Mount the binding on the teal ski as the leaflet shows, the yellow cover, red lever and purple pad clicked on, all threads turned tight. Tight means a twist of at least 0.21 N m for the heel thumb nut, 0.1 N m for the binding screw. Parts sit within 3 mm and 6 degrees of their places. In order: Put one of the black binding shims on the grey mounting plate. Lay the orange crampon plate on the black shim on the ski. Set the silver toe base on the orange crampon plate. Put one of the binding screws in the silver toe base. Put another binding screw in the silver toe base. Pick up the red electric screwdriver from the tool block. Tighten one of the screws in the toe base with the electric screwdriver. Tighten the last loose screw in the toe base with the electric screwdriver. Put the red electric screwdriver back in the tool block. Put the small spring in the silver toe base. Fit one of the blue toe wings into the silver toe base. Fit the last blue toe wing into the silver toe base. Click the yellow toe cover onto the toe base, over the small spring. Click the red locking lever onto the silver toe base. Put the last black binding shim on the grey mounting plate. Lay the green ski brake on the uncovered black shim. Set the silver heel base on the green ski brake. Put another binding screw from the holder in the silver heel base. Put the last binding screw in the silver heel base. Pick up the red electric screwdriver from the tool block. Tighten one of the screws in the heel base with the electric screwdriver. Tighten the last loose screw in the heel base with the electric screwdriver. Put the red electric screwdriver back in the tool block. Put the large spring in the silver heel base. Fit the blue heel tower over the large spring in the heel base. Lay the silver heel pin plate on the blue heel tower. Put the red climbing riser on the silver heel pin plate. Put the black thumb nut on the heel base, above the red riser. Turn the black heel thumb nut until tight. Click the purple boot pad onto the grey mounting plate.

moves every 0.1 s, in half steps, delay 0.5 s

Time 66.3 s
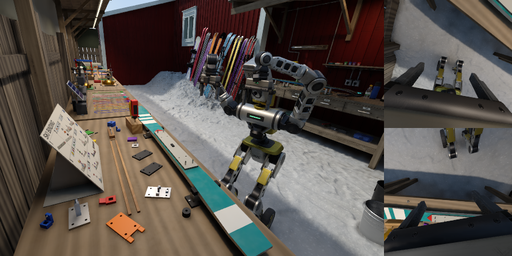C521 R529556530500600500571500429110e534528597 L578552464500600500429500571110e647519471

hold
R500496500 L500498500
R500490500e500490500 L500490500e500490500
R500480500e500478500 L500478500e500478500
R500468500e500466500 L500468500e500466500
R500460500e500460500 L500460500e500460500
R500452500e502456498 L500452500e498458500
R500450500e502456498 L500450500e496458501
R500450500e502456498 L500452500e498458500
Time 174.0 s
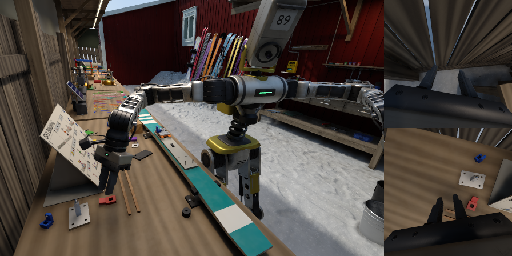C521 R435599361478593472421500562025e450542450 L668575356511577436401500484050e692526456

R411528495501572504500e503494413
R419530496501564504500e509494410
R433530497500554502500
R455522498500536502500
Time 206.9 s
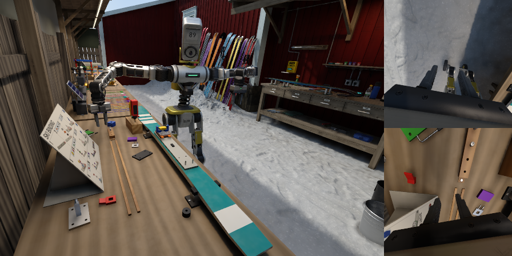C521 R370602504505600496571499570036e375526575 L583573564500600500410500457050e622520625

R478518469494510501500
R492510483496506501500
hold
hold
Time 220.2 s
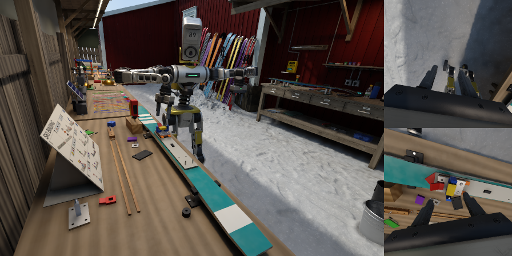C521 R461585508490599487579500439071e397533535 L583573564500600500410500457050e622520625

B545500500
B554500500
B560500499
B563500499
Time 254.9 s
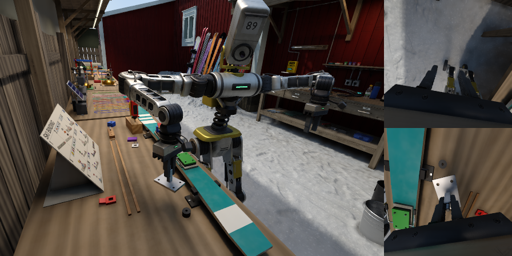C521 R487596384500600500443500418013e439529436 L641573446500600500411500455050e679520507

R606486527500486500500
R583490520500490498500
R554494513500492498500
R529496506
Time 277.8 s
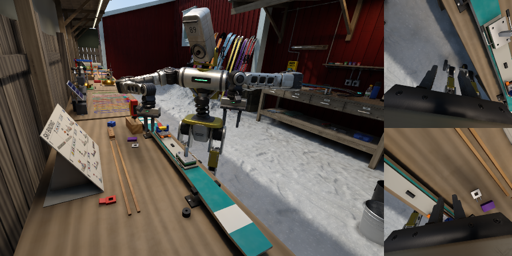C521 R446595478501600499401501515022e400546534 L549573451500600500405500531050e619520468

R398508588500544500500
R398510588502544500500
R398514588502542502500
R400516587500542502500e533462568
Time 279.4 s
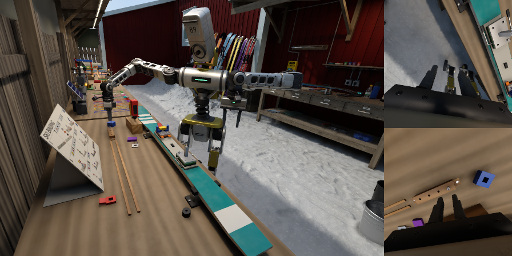C521 R368608548501600500473500596022e405520600 L549573451500600500405500531050e619520468

hold
R502500500
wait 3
R498510496
R497524494
R497542494
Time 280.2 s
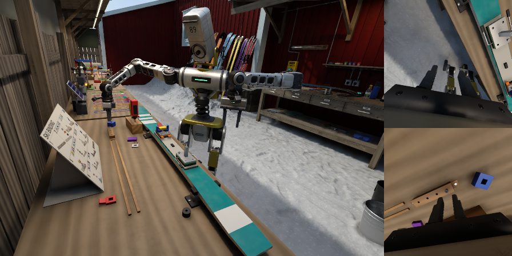C521 R367608548500600500475500597022e405520600 L549573451500600500405500531050e619520468

R498552496
R500546498
R500532500
R500516500
hold
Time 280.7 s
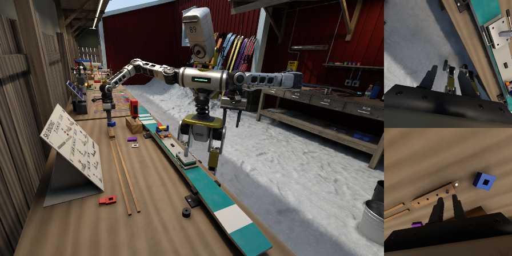C521 R367612548500600500475500597022e403522598 L549573451500600500405500531050e619520468

hold
R500500502500500502479
hold
hold
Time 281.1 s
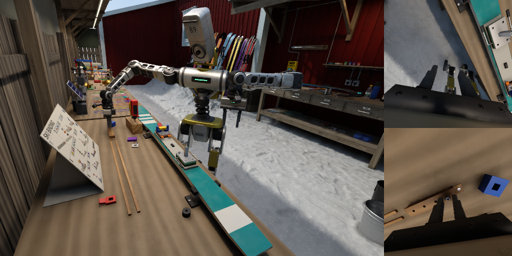C521 R366620547500600500475500597022e401524595 L549573451500600500405500531050e619520468

hold
hold
hold
R500496500 L507494521
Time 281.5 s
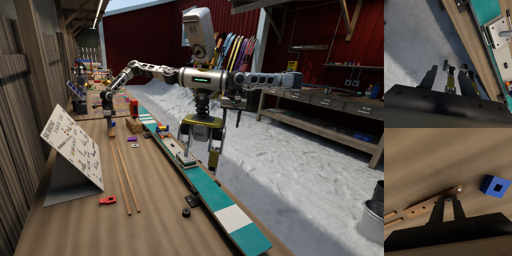C521 R366621547500600500475500597010e401524594 L549573451500600500405500531050e619520468

R500492498 L514492543
R500484500 L517498554
R500476500 L517506550
R502464498500498498500 L510506531
R509456493500496498500 L504502512502500500500
R544454464500490500500
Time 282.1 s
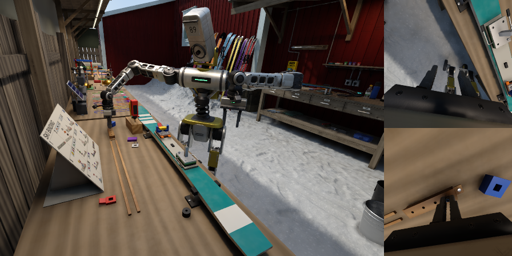C521 R366620547499600500475500597010e402523595 L549572454500600500405500530050e621520470

R581456437500482500500e502500504
R601464422500476500500e495510493
R604472418500474500500e485520476
R604478418500472500500 L500500500
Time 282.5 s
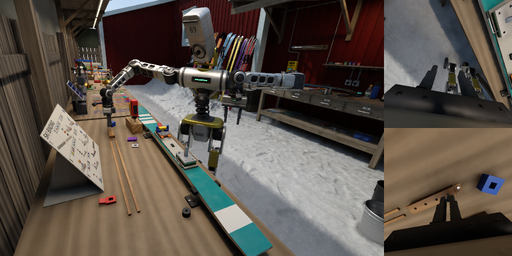C521 R367616547500600500474500597010e403522597 L552573462500600499405500531050e624521472

R604480418500472500500
R606484418500470498500
R606484418500470498500
R606486418500470500500
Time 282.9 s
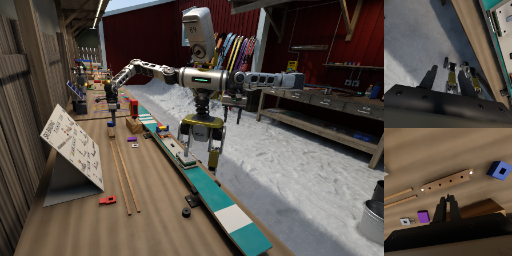C521 R381606536500600500463500593010e403521598 L552573462500600500405500530050e624521472

R606486418500468500500
R606488418500468500500
R606488418500468500500
R606488416500468500500
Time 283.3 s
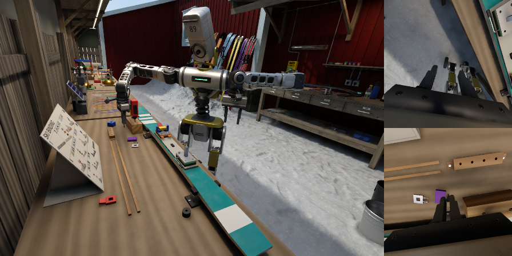C521 R403602518499600500444500583010e398527587 L552573462500600500405500530050e624521472

R606490416500468498500
R606490418500468498500e545524365
R606492418500468500500e556514370
R606492418498470500500
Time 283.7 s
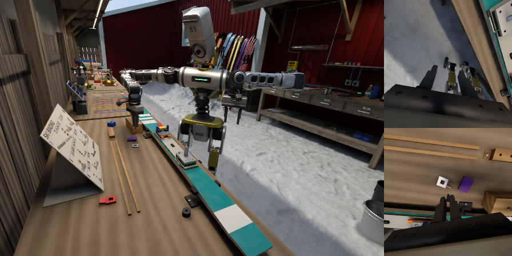C521 R429599498499600500425499566010e394541557 L552573462500600500405500530050e624521472

R608494417498470500500
R608496417498470500500
R606496418500472498500
R605498420500474498500
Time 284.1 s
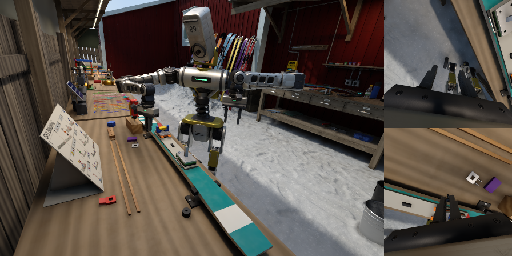C521 R448597482500600500413499549010e400546535 L552573462500600500405500530050e624521472

R599500423498476498500
R584506435498480500500
R566508449498486500500
R544508464498490498500
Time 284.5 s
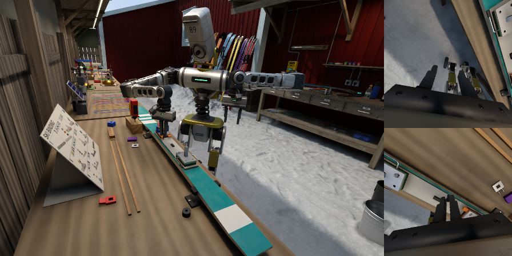C521 R474595462499600500403499525010e422548505 L552573462500600500405500530050e624521472

R525506479
R511504491
hold
hold
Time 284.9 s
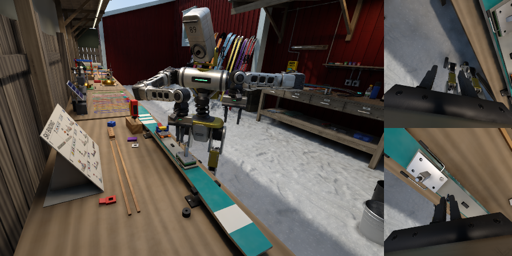C521 R492595448499600500401499511010e437546495 L552573462500600500405500530050e624521472

R498500500500498500500
hold
R500500500500500500500
hold
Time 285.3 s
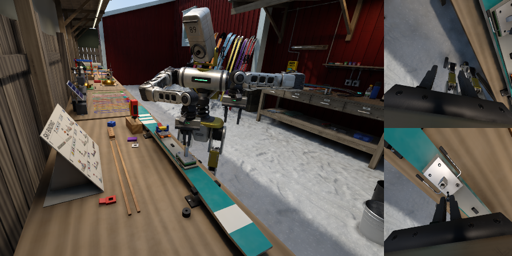C521 R498596443499600500400499506010e445546492 L552573462500600500405500531050e624521472

R500498498500500498500
R500498498501500494500
R500504498
R500514500
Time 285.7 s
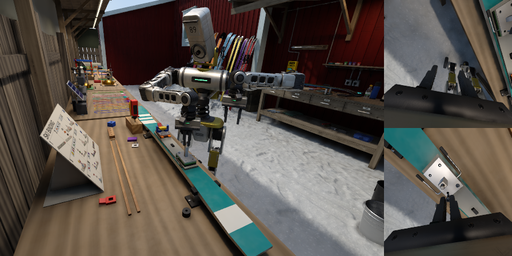C521 R498596443499600499400499506010e445546492 L552573462500600500405500530050e624521472

R500518500
R500518500
R500518500
R500518500
R500512500
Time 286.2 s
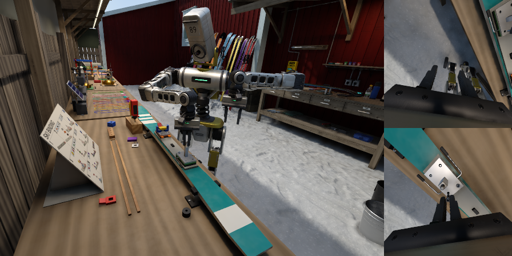C521 R498597443502600500400502506010e445547492 L552573462500600500405500530050e624521472

hold
hold
hold
hold
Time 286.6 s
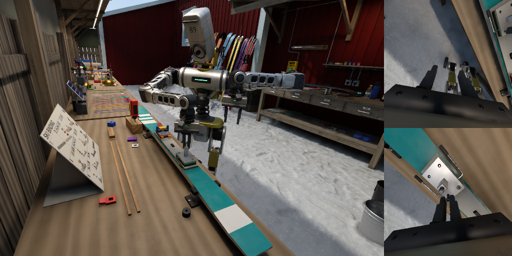C521 R498601443502600500400502506010e445548493 L552573462500600500405500530050e624521472

R500504498
R500508498
R500512500
R500514500
R500512500
hold
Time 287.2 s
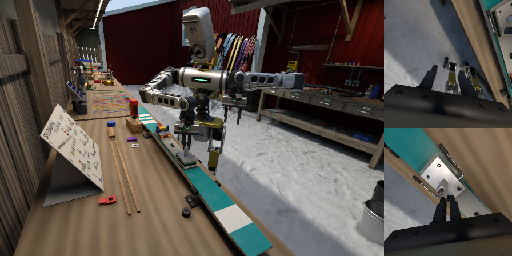C521 R498602443502600500400502506010e445549493 L552573462500600500405500530050e624521472

R500504500498500500500
hold
hold
R500502500500500500510
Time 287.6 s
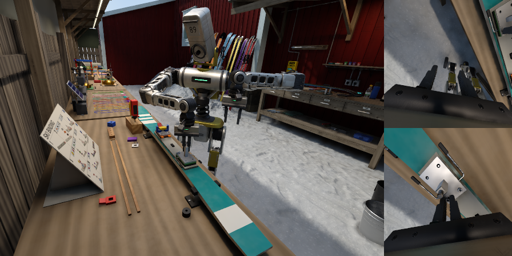C521 R498604443502600500400502506010e445550493 L552573462500600500405500530050e624521472

R500502500500500500509
hold
hold
R500496500
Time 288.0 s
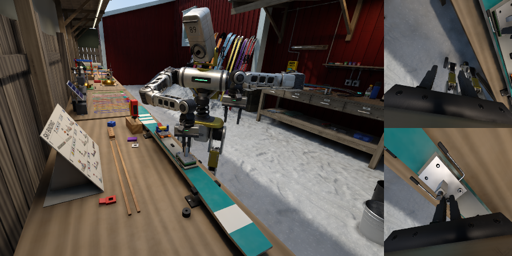C521 R498605443502600500400502506010e445550493 L552573462500600500405500530050e624521472

R500490500
R493474509500506500500
R479454525500518500500
R461438545500534500500
R444432568500546500500
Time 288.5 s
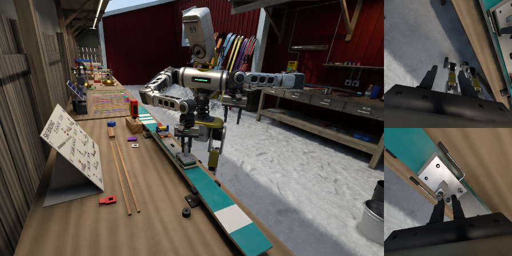C521 R498605443502600500400502506019e445550493 L552573462500600500405500530050e624521472

R432434583500552500538
R427438588500556500500e408468552
R425444590502560502500e413460558
R425446590504562501500e418450565
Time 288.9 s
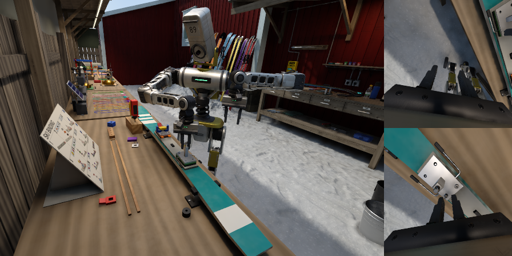C521 R495598446502600499401502515019e438547495 L552573462500600500405500530050e624521472

R427448590504564499500e421452575
R427452592502564500500e430462582
R425456592502564500500
R425456592502566500500
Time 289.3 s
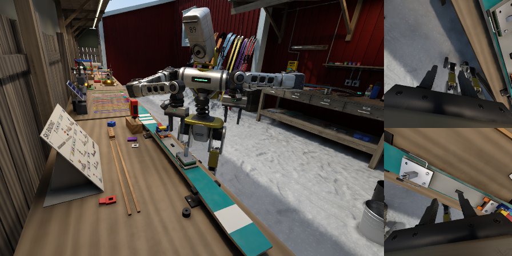C521 R483586461502600498412503547057e423544503 L552573462500600500405500530050e624521473

R425458592504566499500
R425462592504566499500
R425464592502566500500
R423466593502566500500
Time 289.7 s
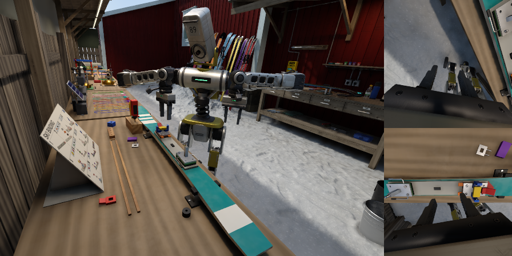C521 R466574483501600498447502584057e403533524 L552573462500600500405500530050e624521473

R421468595502564500500
R421472595502564500500
R422478597502562500500
R420482599502562500500
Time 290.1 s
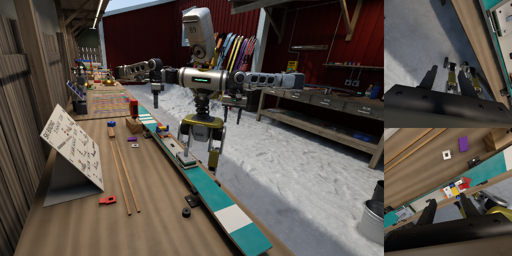C521 R452566500500600498486502599057e396530543 L552573462500600500405500530050e624521473

R418492599502560500500e581488663
R418504599502558498500e609462657
R425518590502552500500e619436628
R437530575502542502500e602444586
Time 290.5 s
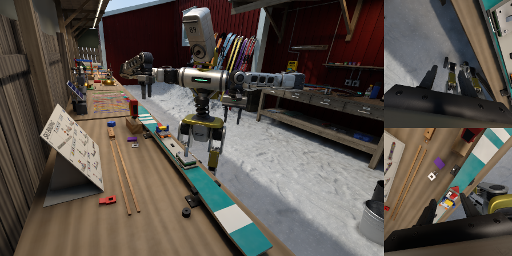C521 R433559523500600499539501592057e397528584 L552573462500600500405500530050e624521473

R456534552502530502500
R474530530500520502500
R488520514500510502500
R497510504
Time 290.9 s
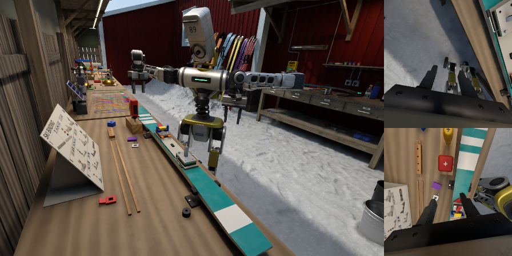C521 R416558544501600499574500567057e418521616 L552573462500600500405500530050e624521472

hold
R500500500500500500500
hold
hold
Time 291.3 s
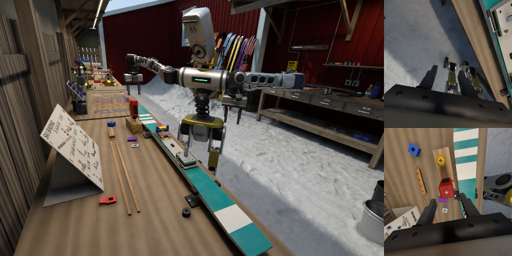C521 R408565554500600500586500551057e428518623 L552573462500600500405500530050e624521472

R500512498
R499528496500498500500
R500542498
R500550500
R500556500e498506500
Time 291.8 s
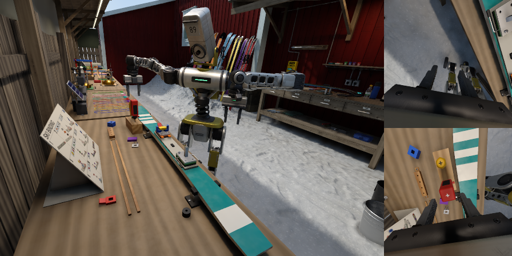C521 R408565554500600500586500550057e428518623 L552573462500600500405500530050e624521472

R500554500e496508499
R500544498
R500532500
R500518500
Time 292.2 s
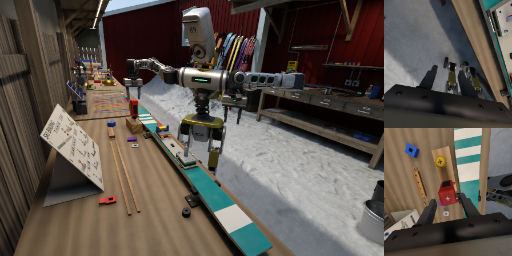C521 R408574554500600500586500551057e428518623 L552573462500600500405500530050e624521472

hold
hold
R500500500500500500460
R500500500500500500460
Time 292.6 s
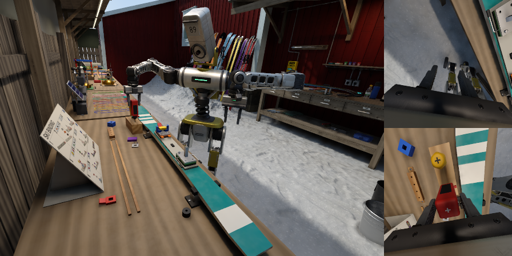C521 R408583554500600500586500551057e427519623 L552573462500600500405500530050e624521472

R500500500500500500460
R500500500500500500490
R500500500500500500490
R500500500500500500490
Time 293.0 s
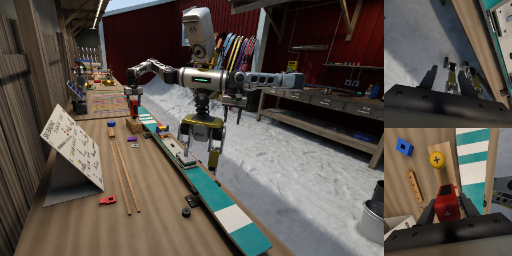C521 R408584554500600500586500551045e427519623 L552573462500600500405500530050e624521472

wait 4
R500494500
R500484500
R500468500
R500456500
R500442500
R500432500e500506502
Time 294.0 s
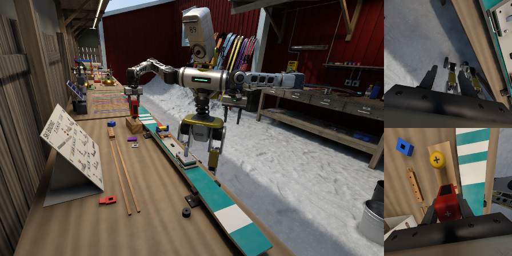C521 R408584554500600500586500551042e427519623 L552573462500600500405500530050e624521472

R500428500
R503432494
R527442460500492500500
R555454422500482500500
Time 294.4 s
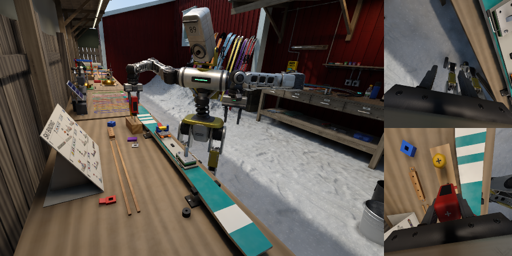C521 R408575554500600500586500551042e428518623 L552573462500600500405500530050e624521472

R572470402500478500500
R576484398500478498500
R569492406500478498500
R558496418498480498500
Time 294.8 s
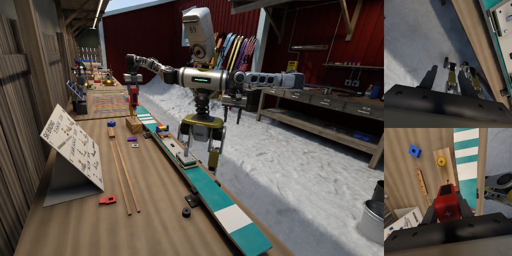C521 R410561551500600500585500553042e424517620 L552573462500600500405500530050e624521472

R551498427498482498500
R540498449498488498500e470544391 Le500500502
R522498471500492500500e489504449 Le500500502
R512496484e498480484 Le498500500
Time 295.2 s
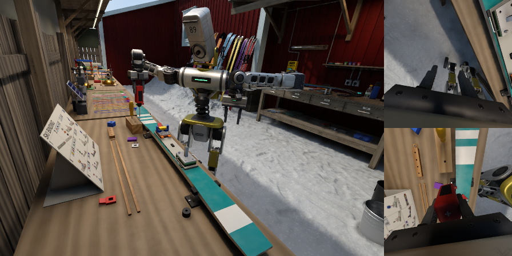C521 R425556530500600501575500566042e402521595 L552573462500600500405500530050e624521472

R510498487500496500500e500480488
R510498485500496498500e501482490
R510498487500496500500e498484488
R510496487498496500500e500486486
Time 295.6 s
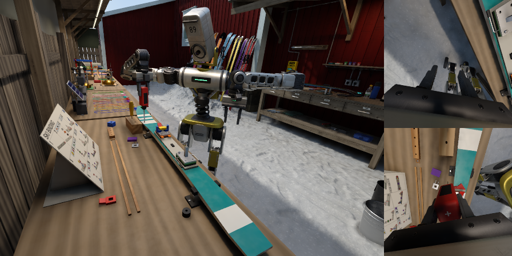C521 R433556519500600500568500573042e394529573 L552573462500600500405500531050e624521472

R510496487498496500500e500486486
R510498487500496500500e500480488
R510498485500496500500
R510498485500496500500
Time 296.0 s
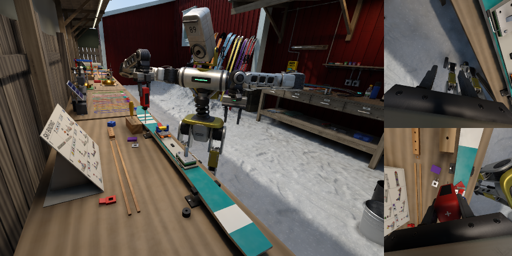C521 R435556516501600500566499575042e394525570 L552573462500600500405500530050e624521472

R510498487
R510498487500496500500
R510498487e502486484
R510498487500496500500e502486484
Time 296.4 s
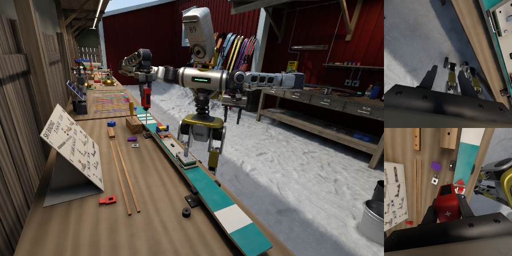C521 R437556513500600500564500577042e394522567 L552573462500600500405500530050e624521472

R526496464500490500500e507468457
R553496427500480500500
R574498398498472500500
R582500389498470500500
